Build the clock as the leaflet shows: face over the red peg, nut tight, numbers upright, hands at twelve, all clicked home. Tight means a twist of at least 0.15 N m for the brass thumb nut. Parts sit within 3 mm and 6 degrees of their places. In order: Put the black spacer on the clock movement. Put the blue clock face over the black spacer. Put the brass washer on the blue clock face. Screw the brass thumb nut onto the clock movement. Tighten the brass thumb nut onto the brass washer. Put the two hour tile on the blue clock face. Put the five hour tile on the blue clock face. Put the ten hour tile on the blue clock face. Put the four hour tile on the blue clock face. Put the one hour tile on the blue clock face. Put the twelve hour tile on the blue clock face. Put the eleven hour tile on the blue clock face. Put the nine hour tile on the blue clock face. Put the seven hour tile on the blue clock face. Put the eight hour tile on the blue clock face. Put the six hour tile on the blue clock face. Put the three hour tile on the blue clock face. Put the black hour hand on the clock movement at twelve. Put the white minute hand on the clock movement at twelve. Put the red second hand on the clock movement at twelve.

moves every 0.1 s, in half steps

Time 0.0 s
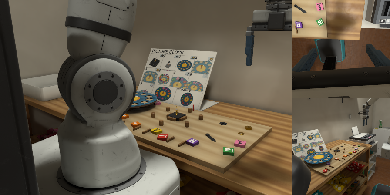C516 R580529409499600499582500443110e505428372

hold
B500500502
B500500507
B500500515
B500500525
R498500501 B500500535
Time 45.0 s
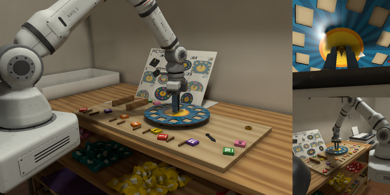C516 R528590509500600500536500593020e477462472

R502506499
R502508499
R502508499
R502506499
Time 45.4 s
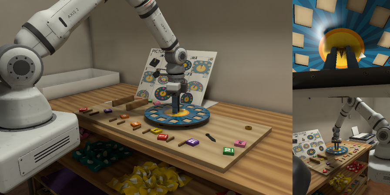C516 R528591509500600500536500593020e477463472

R502506499
hold
R502506499500498500500
hold
R502506499500500500500
R501506497
R499506498
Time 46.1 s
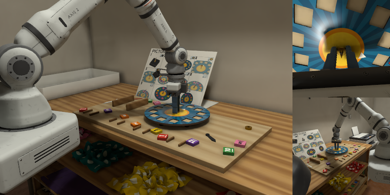C516 R528591509500600500535500594020e477463472

hold
R500506500
R501506502
hold
hold
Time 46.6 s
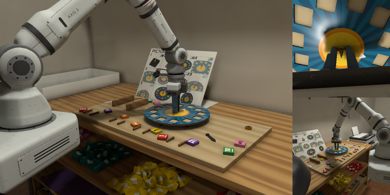C516 R528591509500600500535500594020e477464472

R504506500
R504506498
hold
R503506496
R503506494
R502506495
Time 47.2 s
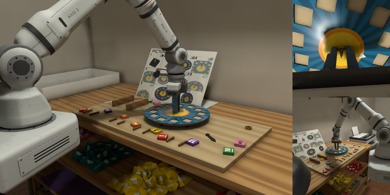C516 R528591509500600500535500593020e477463472

R501506493
R499506494
hold
R497508495
R495508496
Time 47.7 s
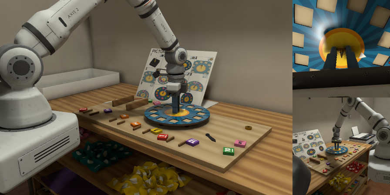C516 R528591509500600501535499594020e477463472

R496506497
R496506500
R496508502
R499508503
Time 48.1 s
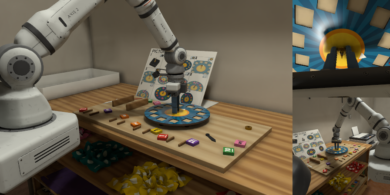C516 R528591509500600500535500594020e477463472

R500506504
hold
R504506503
R504506503
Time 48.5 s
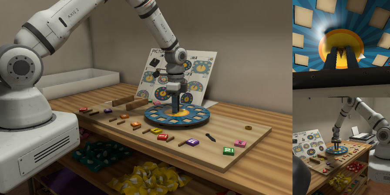C516 R528591509500600500535500594020e477464472

R504506500
R506506499
hold
R506506499
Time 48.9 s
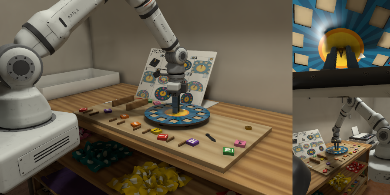C516 R528592509499600500535500593020e477464472

R507506496
R509506495
R506506494
hold
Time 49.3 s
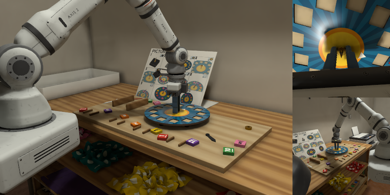C516 R528591509499600500536500593020e478464472

R503506496
R501506497
R497506499
R496506500
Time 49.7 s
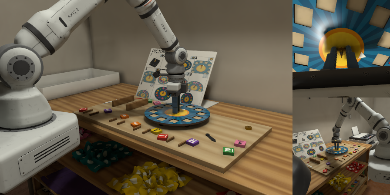C516 R528591509500600500535500594020e477463472

hold
R496506502
hold
R498508501
R497508499
R496506497
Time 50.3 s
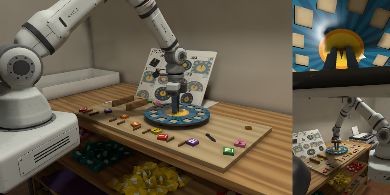C516 R528591509500600500535500594020e477463472

R495506498
R496508500
R494508501
R491506500
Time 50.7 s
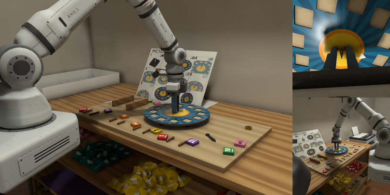C516 R528591509500600500535500594020e477463472

R492508502
R491508505
hold
R494506506
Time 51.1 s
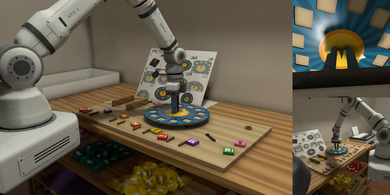C516 R528591509501600500536500593020e476463473

R495508507
R497508504
R501508502
R502506499
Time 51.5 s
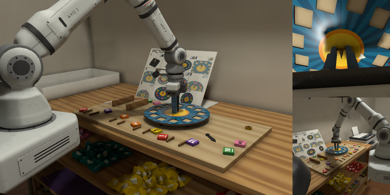C516 R528591509500600500536500593020e477463472

R503506496
R503506496500502500500
R501508497
hold
R500506500
hold
R504506498
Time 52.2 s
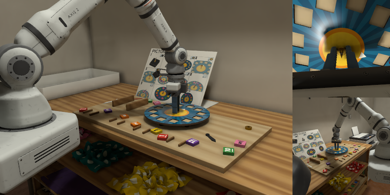C516 R528592509500600500536500593020e477463472

hold
R503506496
hold
R503506496500502500500
R502506495500504500500
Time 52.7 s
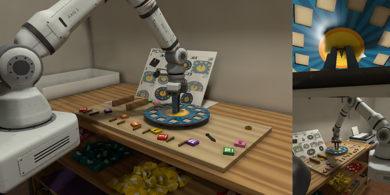C516 R528591509499600500537500593020e477463472

hold
R503508494499496498500
R503506494499492498500
R503506494500496500500
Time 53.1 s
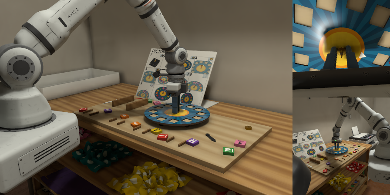C516 R528591509500600500535500594020e477463472

R502508492500504500500
R502506492499508498500
R503506494
R502508495498500501500
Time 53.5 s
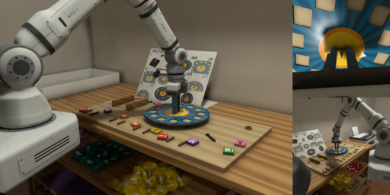C516 R528591509500600501538499592020e477463472

R501508497
hold
R500508500501500502500
hold
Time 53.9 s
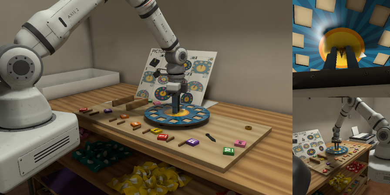C516 R528591509499600500537500593020e477463472

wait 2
R499506498
hold
R501506497
R501504497500496500500
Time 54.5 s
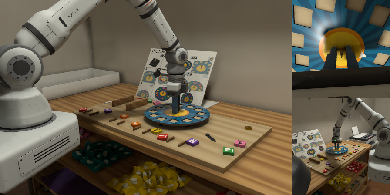C516 R528591509499600501537500593020e477463472

R500502496500494500500
R498500496
R500500496500502500500
R501504497500506500500
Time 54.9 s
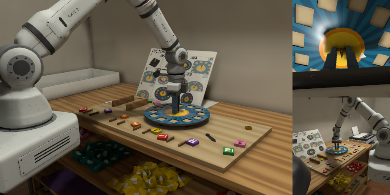C516 R528591509499600501536499593020e477463472

R501504497500506500500
R501506497
R502508499
R504508498500496500500
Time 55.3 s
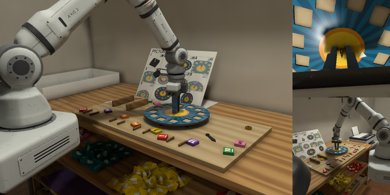C516 R528591509499600501538499593020e477463472

R504506498500492500500
R502506499
R504506500500502500500
R505506497500508500500
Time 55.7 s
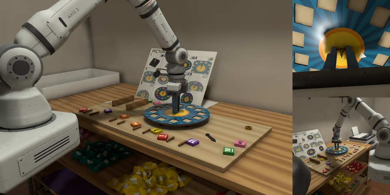C516 R528591509499600501536500593020e478463472

hold
R505506497499498498500
R505506497499492498500
R506506494
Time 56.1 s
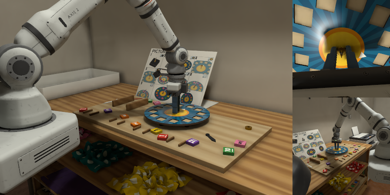C516 R528591509499600500535500594020e478464472

R506506494500500500500
R505506493500506500500
R503506494499508498500
R502506495
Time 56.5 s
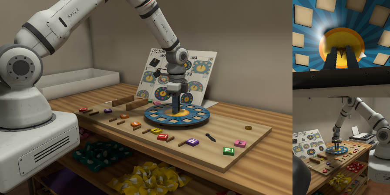C516 R528591509499600501538500593020e478463472

R499506498
R497506499500500500500
R496506502
hold
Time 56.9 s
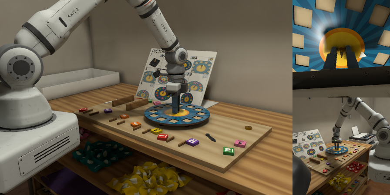C516 R528591509499600501538500592020e477463472

R497508504
hold
R498506501
R497506499501496502500
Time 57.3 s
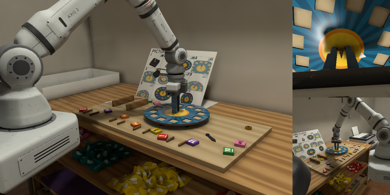C516 R528591509499600500538500592020e477463472

R497506499500492500500
R496506500500492500500
R496508502500498500500
R499506503501506502500
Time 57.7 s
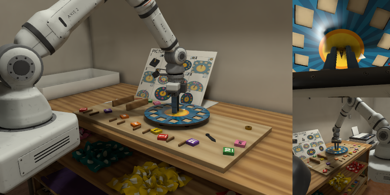C516 R528591509500600500535500594020e477463472

R499506503501506502500
R499508503
R498508505500496500500
R500506504500492500500
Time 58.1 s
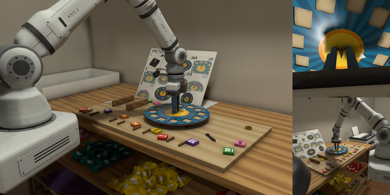C516 R528591509499600500536500593020e477463472

R502506504
R502506504503504501500
R504506503503508501500
hold
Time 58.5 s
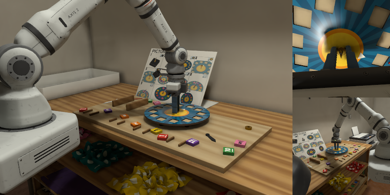C516 R528591509499600500537500593020e477464472

R503506501502496499500
R502506499502492499500
R504506498
R503506496500500500500
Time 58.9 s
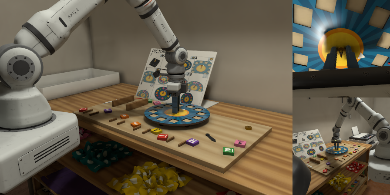C516 R528591509499600501535500594020e477463472

R501506497500506500500
R500506496500506500500
R498506496500500500500
R495506498500494500500
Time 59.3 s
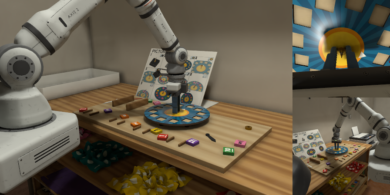C516 R528591509499600501537500593020e477463472

R494508497500494500500
R495506498501498502500
R496506500501506502500
R496508502
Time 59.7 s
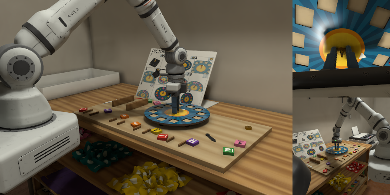C516 R528591509499600501536499593020e477463472

R495508503
R494506501501494502500
R495506503501492502500
R496508505501498502500
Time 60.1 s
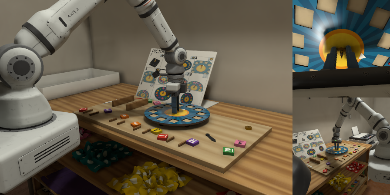C516 R528591509500600501535499594020e477463472

R496508505498504501500
R496508505501506502500
R497506506
R497506506501496502500
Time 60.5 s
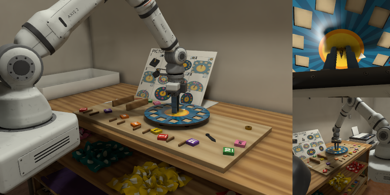C516 R528591509499600500537500593020e477463472

R499506507500492500500
hold
R501508506503502501500
R500506504503508501500
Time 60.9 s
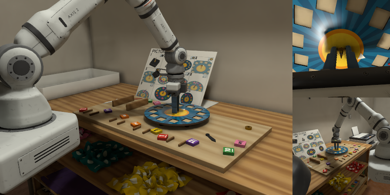C516 R528592509499600500535501594020e477464473

hold
R501506502503498501500
R499506503503492501500
R498506501
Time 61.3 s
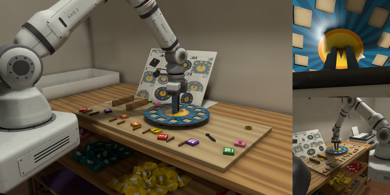C516 R528591509499600501536500593020e477464472

R498506501500500500500
R500506500500506500500
hold
R497508499501500502500
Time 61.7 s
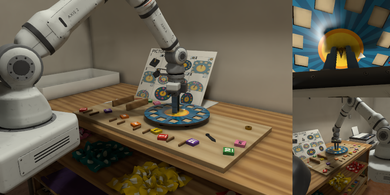C516 R528591509499600501537500593020e477463472

R497508499500496500500
R497508499500498500500
hold
hold
R500500500500500500500
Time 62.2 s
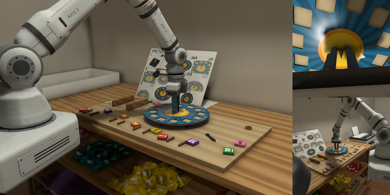C516 R528591509500600500536500593020e477463472

hold
hold
hold
R500500500500500500512
hold
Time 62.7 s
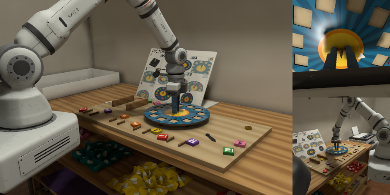C516 R528591509500600500536500593020e477463472

hold
hold
hold
hold
R499484498
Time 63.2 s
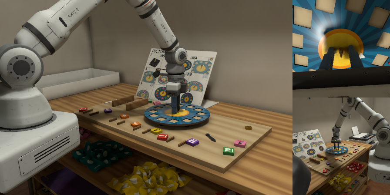C516 R528591509500600500536500593031e477463472

R501462497501500502500
R510430492501498502500
R525416484500498500503
R560440467500496500500
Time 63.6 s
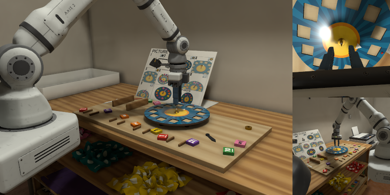C516 R530579508499600501535499594032e474457468

R592476452500494500500
R612498446500492500500
R613502443500492500500
R610500442499492498500
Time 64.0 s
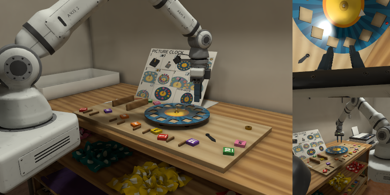C516 R551576497499600501530499595035e484463462

R611500444499492498500
R611500444499490498500
R611502444499492498500
R611502444499492498500
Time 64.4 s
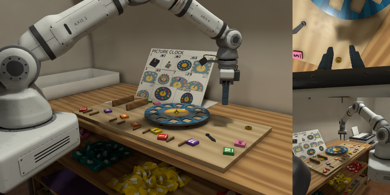C516 R575576485499600501524500597035e496477456

R604510448499492498500
R576536461
R545564478500498500500
R519572494
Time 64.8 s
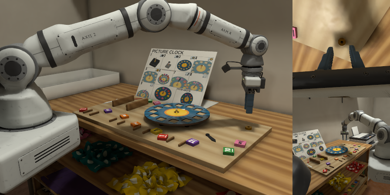C516 R591583477499600500520500598035e506497452

R506564499
R500544500501500497500
R500526500
R500512500
